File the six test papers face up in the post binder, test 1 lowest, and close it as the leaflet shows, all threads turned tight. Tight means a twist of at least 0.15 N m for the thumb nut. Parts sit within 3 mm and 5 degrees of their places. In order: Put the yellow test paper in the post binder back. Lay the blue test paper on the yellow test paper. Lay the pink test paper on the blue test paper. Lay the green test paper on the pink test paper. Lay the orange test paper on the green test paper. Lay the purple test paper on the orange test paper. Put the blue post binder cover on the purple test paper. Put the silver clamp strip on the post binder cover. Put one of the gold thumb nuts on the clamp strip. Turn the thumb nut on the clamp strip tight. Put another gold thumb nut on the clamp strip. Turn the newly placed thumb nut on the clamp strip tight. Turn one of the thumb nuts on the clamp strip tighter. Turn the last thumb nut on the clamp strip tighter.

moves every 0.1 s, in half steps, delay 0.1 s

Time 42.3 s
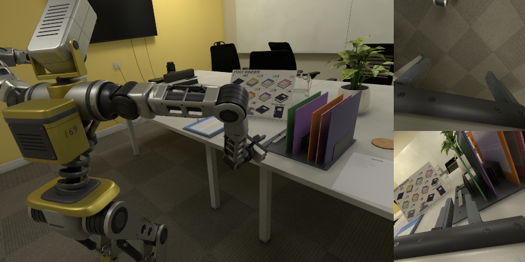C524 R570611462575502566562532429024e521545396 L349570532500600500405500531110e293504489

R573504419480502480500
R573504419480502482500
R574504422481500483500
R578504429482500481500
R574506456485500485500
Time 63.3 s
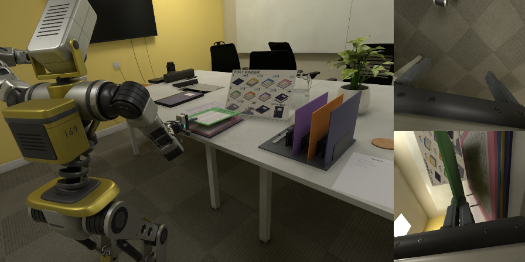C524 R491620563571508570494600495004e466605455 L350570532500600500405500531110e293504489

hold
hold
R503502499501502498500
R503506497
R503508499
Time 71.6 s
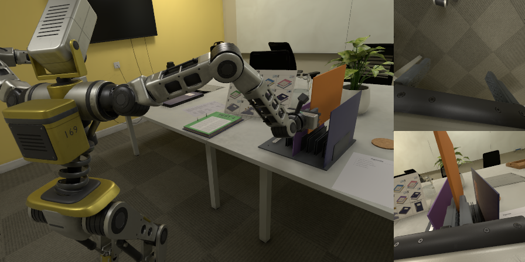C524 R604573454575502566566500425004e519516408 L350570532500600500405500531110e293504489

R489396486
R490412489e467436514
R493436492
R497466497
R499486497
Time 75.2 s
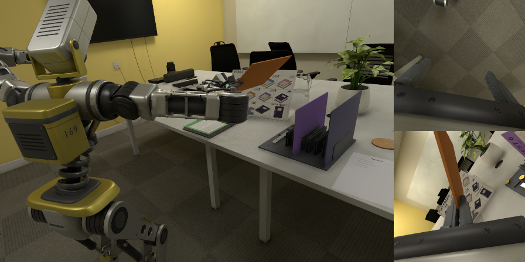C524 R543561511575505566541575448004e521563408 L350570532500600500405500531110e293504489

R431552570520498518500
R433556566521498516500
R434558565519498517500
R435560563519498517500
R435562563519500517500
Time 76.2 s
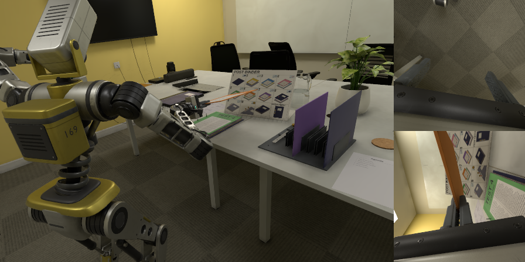C524 R507594547573506568510598480004e489600444 L350570532500600500405500531110e293504489

R437560564519498517500
R445564554517498516500
R458568540512498512500
R473568525506500507500
R489562510503500503500
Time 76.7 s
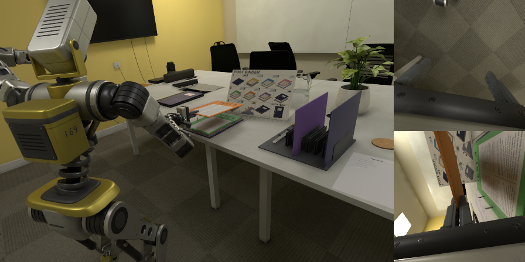C524 R492612561572507569496600495004e473602455 L349570532500600500405500531110e293504489

R497546501
R501522498
hold
hold
hold
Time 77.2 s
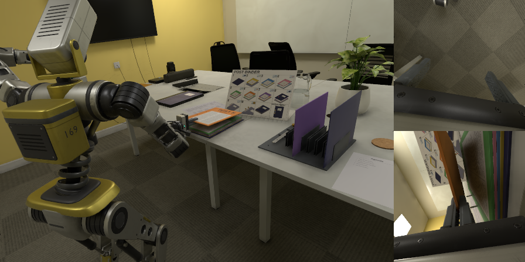C524 R492620562572508569494600495004e472603456 L349570532500600500405500531110e293504489

hold
hold
R503498499
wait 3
R497502501
R497506503
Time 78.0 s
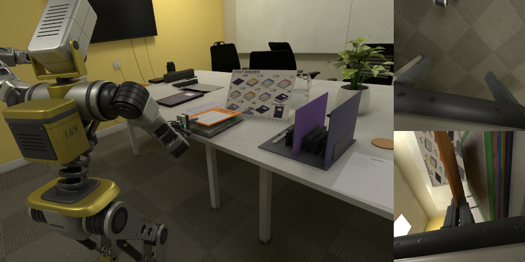C524 R492620562572507569494600495004e472603456 L349570532500600500405500531110e293504489

R497508503
R497508501
R497510501
R500510500
R500510500
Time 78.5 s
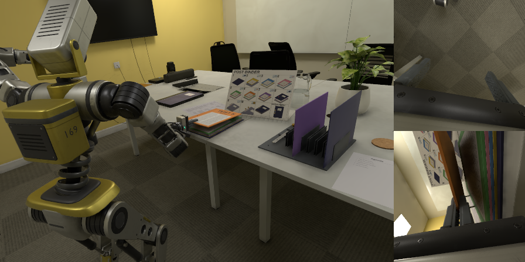C524 R491623562572507569495600495004e470603457 L349570532500600500405500531110e293504489

R500512500
R500512500
R500512500
hold
hold
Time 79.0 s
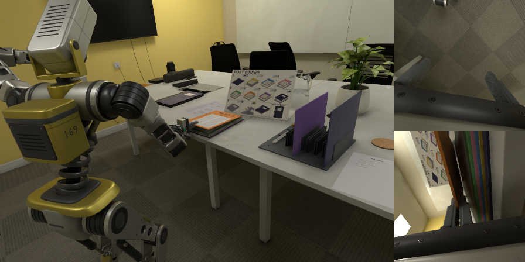C524 R491626562572507569495600495004e469603457 L349570532500600500405500531110e293504489

hold
R501500498500500500510
R501500498500500500509
R500500500
hold
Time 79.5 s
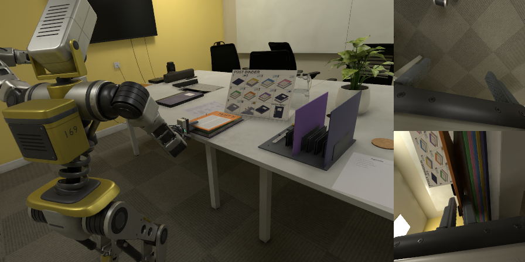C524 R491626562572508569494600495013e469603457 L349570532500600500405500531110e293504489

R495498487
R488498464
R483498449
R483496444
R492486448497500497511
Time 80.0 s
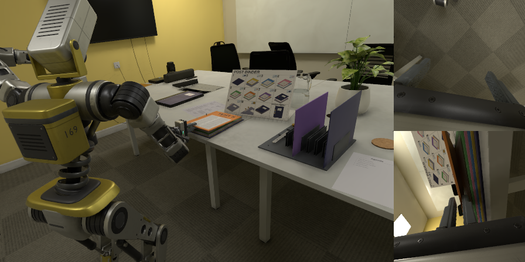C524 R488625553572508569494600495013e472607448 L349570532500600500405500531110e293504489

R508466453490500489500e536504459
R528448458484500482500e549494463
R547436459478500477500e558486464
R559438456475500473500e564480461
R566448446473500473500e568474451
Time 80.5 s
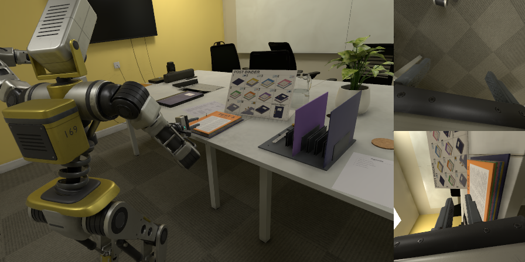C524 R497611540572507569512597478024e486605437 L349570532500600500405500531110e293504489

R570464437473500473500e570468441
R574482428475500473500
R576496422475500473500
R577502421476500476500
R575506420478500477500
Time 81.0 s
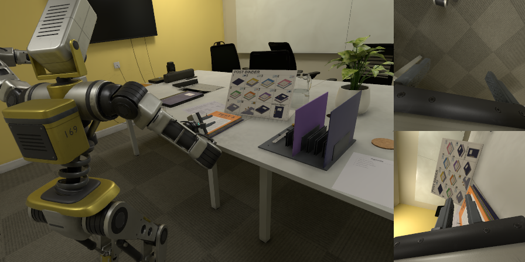C524 R517607520573506568535582455024e504593417 L349570532500600500405500531110e293504489

R574508422478500477500
R574508422478502477500
R575508420476502476500
R575508420476500476500
R575508420478500477500
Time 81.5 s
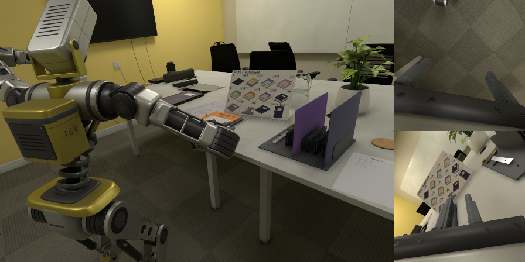C524 R538609498574504567552560439024e516573401 L349570532500600500405500531110e292504489

R575508420477500479500
R575506420475500478500
R575506420476502476500
R575508420478502477500
R576508418478500477500
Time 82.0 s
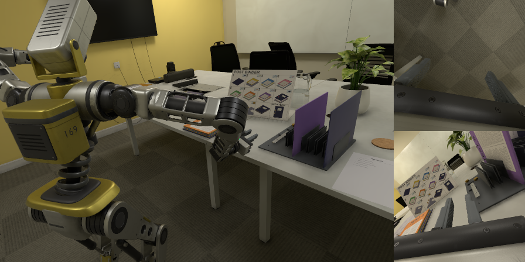C524 R559610476575503566562533429024e521551396 L349570532500600500405500531110e292504489

R576508418476500476500
R575508424476500476500
R579508432477500479500
R577506455481502483500
R569504493490502489500
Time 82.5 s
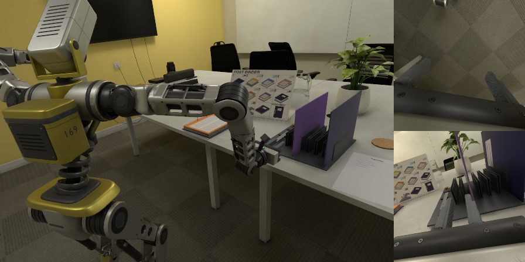C524 R580612457575501567567503425024e521546396 L349570532500600500405500531110e292504489

R547502512
R521500507498502499500
hold
R499500502
hold
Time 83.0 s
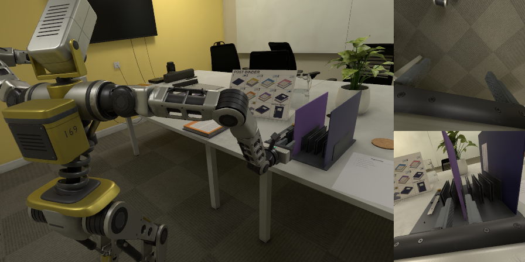C524 R586612459575501566566500425024e521549396 L349570532500600500405500531110e292504489

R509500510
R524500524
R536500532
R539500535
R538500537
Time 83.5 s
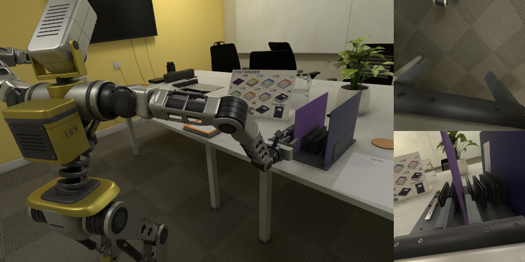C524 R593612465575501566566500425024e520556396 L349570532500600500405500531110e293504489

R535500533
R526500525
hold
R502500501
hold
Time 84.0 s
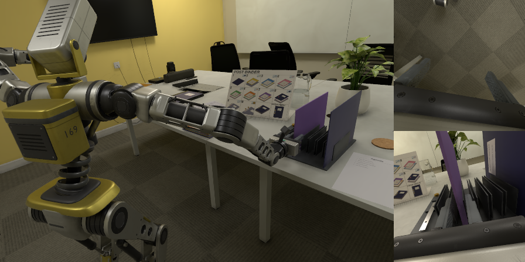C524 R599612471575501566566500425024e519563398 L349570532500600500405500531110e293504489

R500500500500498500476
hold
hold
hold
hold
